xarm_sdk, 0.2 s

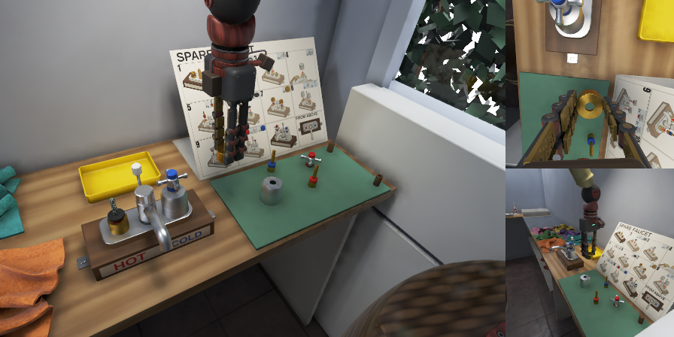R 567 182 993, 0 0 -100, 88 47 0, 39. Camera 57 256 1350, 76 -20 -62, -19 -98 9
arm.set_servo_cartesian([567.2, 181.6, 993.1, 179.9, 0.0, 118.0])
arm.set_gripper_position(251)

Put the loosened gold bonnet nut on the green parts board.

arm.set_servo_cartesian([578.0, 164.7, 946.1, 179.5, 0.5, 114.0])
arm.set_gripper_position(191)
